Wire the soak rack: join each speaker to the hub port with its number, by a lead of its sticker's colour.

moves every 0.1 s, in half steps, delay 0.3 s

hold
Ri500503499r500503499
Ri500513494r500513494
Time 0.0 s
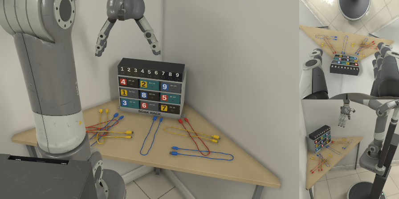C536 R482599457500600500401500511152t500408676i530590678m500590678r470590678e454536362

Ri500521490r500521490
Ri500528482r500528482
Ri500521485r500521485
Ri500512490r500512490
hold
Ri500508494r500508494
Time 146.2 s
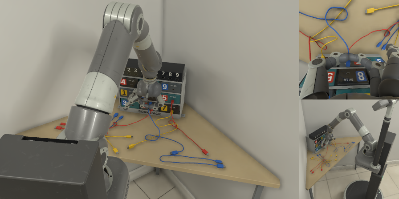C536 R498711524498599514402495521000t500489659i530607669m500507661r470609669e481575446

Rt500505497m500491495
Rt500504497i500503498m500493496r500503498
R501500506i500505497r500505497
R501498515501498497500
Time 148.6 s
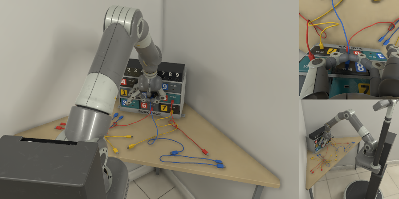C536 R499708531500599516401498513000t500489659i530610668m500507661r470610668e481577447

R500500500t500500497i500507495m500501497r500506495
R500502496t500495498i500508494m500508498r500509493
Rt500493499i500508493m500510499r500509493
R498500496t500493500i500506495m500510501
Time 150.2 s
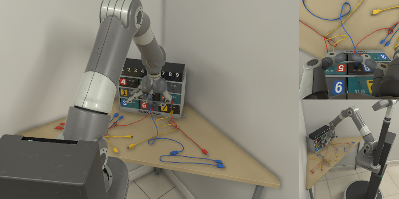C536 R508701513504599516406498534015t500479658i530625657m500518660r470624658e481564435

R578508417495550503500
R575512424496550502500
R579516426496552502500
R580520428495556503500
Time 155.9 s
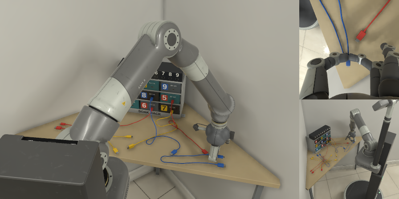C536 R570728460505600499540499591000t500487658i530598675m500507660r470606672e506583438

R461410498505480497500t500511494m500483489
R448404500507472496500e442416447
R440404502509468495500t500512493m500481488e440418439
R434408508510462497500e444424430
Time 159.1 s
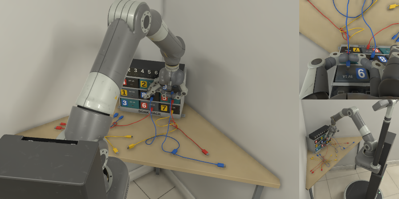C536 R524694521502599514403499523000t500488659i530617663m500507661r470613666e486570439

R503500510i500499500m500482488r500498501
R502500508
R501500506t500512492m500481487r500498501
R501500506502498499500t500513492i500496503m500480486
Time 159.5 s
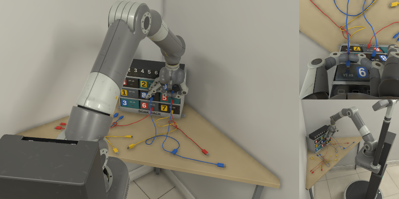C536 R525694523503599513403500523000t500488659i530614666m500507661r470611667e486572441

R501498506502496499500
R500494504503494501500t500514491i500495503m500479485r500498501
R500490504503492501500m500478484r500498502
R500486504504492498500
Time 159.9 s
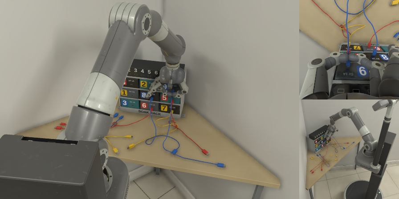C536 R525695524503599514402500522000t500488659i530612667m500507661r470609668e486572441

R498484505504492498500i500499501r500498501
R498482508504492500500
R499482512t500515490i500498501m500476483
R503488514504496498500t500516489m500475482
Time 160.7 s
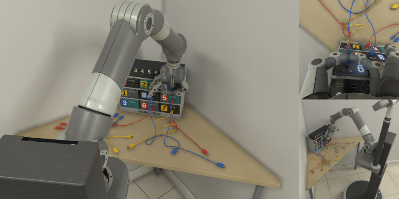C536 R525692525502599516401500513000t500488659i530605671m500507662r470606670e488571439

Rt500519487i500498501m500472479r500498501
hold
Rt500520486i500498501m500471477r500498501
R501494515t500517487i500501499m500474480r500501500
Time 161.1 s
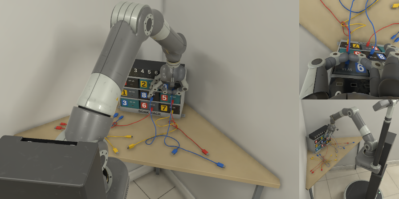C536 R525692526502599516401500513000t500488660i530603672m500507662r470603672e488572440

R501498506t500507493i500510494m500488489r500510494
R501500502t500496498i500518488m500504497r500516490
R501498502t500491499i500519487m500511498r500516489
Rt500491499i500514489m500512499r500514489
Ri500507494m500510501
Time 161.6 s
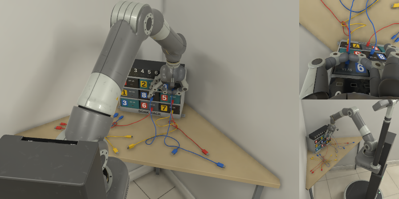C536 R525692526502599517401500513000t500487659i530611667m500508660r470611668e488571439

R499500498t500497500m500504501
R497500495m500500501
R495494487
R490480478498502501500t500501500
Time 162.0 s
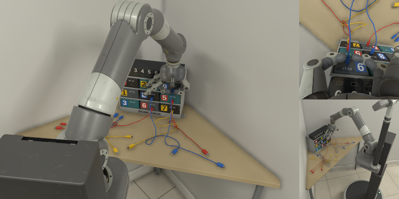C536 R525692526502598517401500513016t500479658i530625657m500519660r470624657e488570439

R476476468496510502500
R457484457495522503500
R437500454492534502500
R424518455490544503500
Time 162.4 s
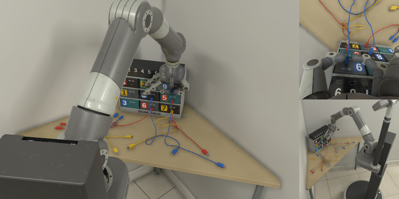C536 R523689521502599516401500516015t500479658i530625657m500518660r470625657e485566435

R417534458488550504500
R414542462489554506500
R416546466489556506500
R418548469492556506500e447510524
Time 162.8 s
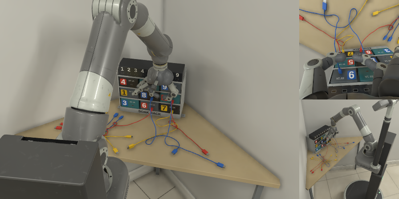C536 R507692511504599509411499546015t500480658i530625657m500518660r470625657e474561434

R420550473493558508500e450514525
R422552476493560508500
R425552479494558510500
R429550481497556511500
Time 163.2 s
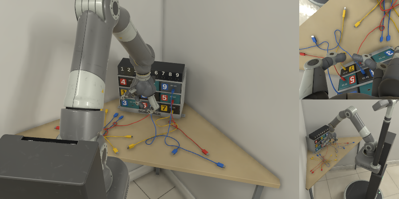C536 R489703504501600502439499579015t500480658i530625657m500518660r470625657e462563439

R439548483498550510500
R450544486499542507500
R466540491498530505500
R480532497500516504500
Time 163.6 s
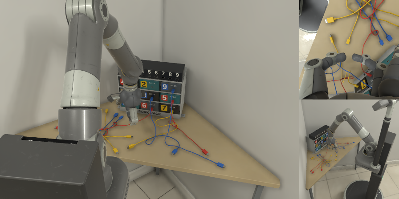C536 R473714500495600500478499598015t500480658i530625657m500518660r470625657e455567443

R492522498
R497508499501502502500
hold
R500500500
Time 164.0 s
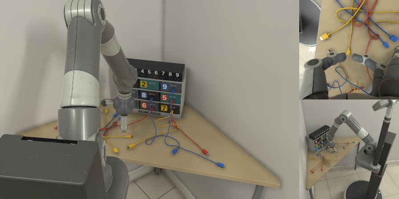C536 R468721498492600500493499600015t500480658i530625657m500518660r470625657e454570446

hold
R502514499500502496500
R503540501501508486500
R501556502501512481500
R499556503500510484500
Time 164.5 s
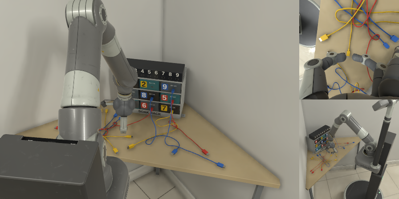C536 R468721498491600501493499600015t500480658i530625657m500518660r470625657e454570447

R500546500501506488500
R502534499501504493500
R500522500
R500514500
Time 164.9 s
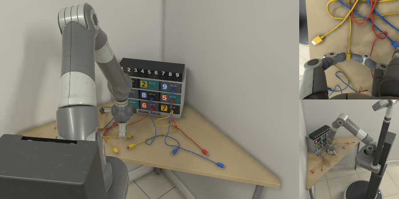C536 R468733499503600501501499600015t500480658i530625657m500518660r470625657e444580453

R500506500
hold
R500504500
hold
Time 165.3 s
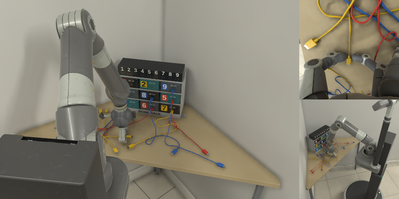C536 R468737499505600501502499600014t500480658i530625657m500518660r470625657e444582454

hold
Rt500504500m500495500
hold
hold
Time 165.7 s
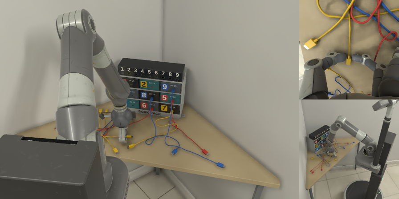C536 R468737499505600501502499600014t500480657i530625657m500518660r470625657e444582455

Rt500503500m500495500
Rt500503501
Rt500503501m500496501
Rt500499500m500499500
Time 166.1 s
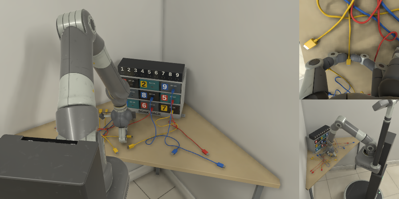C536 R468737499505600501502499600006t500483657i530625657m500513660r470625657e444582455

Rt500501499i500497502m500497498r500497503
Rt500501499i500493506m500496498r500493506
Rt500503499i500493506m500495498
R499498498t500502500i500492506m500497499r500493506
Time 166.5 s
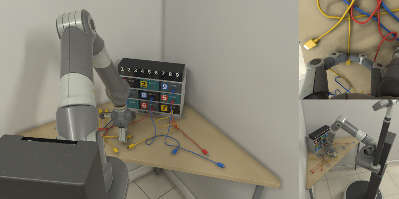C536 R468737499505600501502499600001t500485657i530625657m500509660r470625657e443582455

R499492498i500492506m500497499r500492506
R502484499t500503499i500492506m500496498r500492506
R502476499t500502499i500492506r500493505
R500468500t500501500i500492505m500498499r500495503
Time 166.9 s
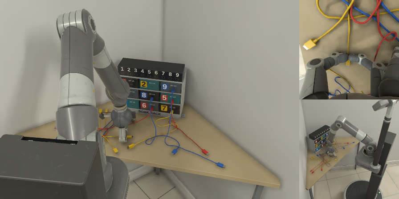C536 R468737499505600502502498600000t500486657i530621660m500508659r470618662e444582454

R500466500i500492505r500498501
R501474502i500496502
R500488500i500500501r500500499
Ri500502499
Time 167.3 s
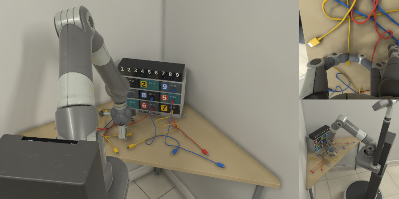C536 R468731499505600501502499600000t500487657i530610668m500507659r470609669e443577451

hold
hold
R510492497500494500500i500501499r500502499
R519484497500486500500
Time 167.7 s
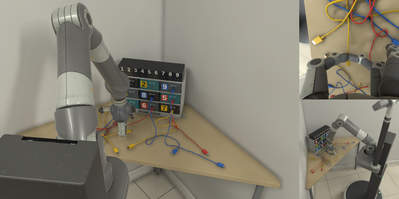C536 R468729499505600501502499600000t500487657i530609669m500507659r470608669e442576450

R529474496500480500500
R536470495500476500500t500501500m500498499r500499501
R539462497500472500500t500502500i500498501m500497499r500497502
R544458497500470500500t500502499i500496503r500495503e529472478
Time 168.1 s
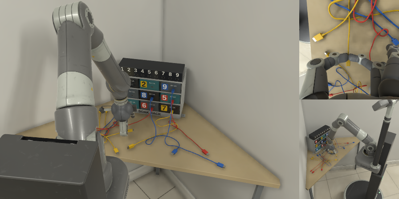C536 R471727498505600502495499600000t500487657i530609668m500507659r470610668e446574449

R544454497498470501500i500493504m500496498r500493504
R540454499498472501500t500503498i500493504m500495497r500492504
R537456501500476500500i500492504r500493504
R533462503500478500500t500503499i500493504r500493504
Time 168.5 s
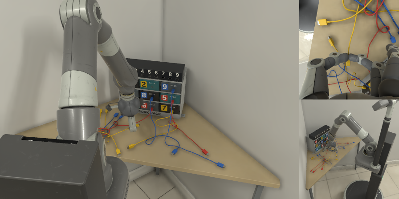C536 R480718497505600503473498596000t500487657i530607670m500507660r470607670e453567444

R526468502500482500500i500494503r500494503
R520476503499486498500
R510486502
R503496501500498500500t500502499i500501500m500496498r500501500
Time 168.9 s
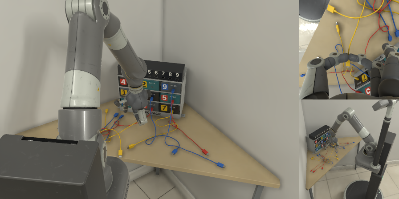C536 R488709498504600504456499590000t500487657i530599674m500507660r470599674e459563439

Rt500501500i500506497m500498499r500506497
Ri500509495r500509495
Ri500510495r500510495
R498498501t500502499i500509495m500496498r500509495
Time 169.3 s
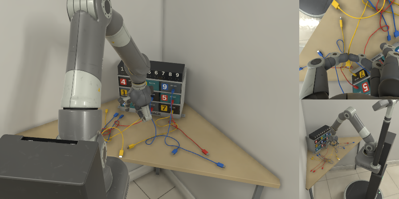C536 R490706498504600504451499587000t500487657i530597675m500507660r470597675e460562438

R501488502504498503500t500506497i500505497m500491495
R503478505509494504500t500509495i500498501m500485491r500499501
R505476509519486510500t500512493i500494503m500482488r500493504
R507478517526478515500t500511494i500492505m500483489r500492505e560478464
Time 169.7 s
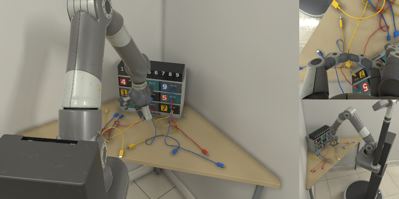C536 R489706498504600504451499587000t500487658i530608670m500507660r470607670e460561437

R514478531525464514500t500512493i500492504m500481488r500493504
R515480542518450508500t500514491i500492504m500478484r500494503
R517480550504442495500t500516489i500495502m500474481
R517482552494440480500t500519487i500496502m500471477r500496501
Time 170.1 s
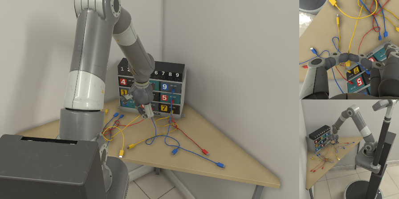C536 R491701501495598518441482579000t500488658i530603673m500507660r470602673e471557430

R512484552488444470500i500498501m500470477r500497501
R512486552489450467500t500520486i500500501m500470476r500499500
R516490555495464473500i500501499m500469475r500501500
R516494555498478483500t500521485m500468474
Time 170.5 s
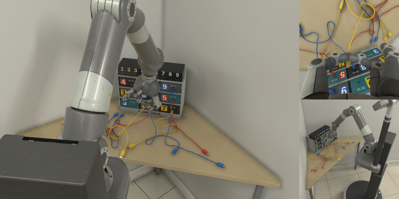C536 R494697512494598516412487545000t500488658i530596676m500507661r470596675e473561435

R512496544500490491500i500501499m500467473
R509498529t500519487i500499500m500470477r500498501
R504500516t500516489i500495503m500474481r500494502
Rt500513492i500493503m500479486
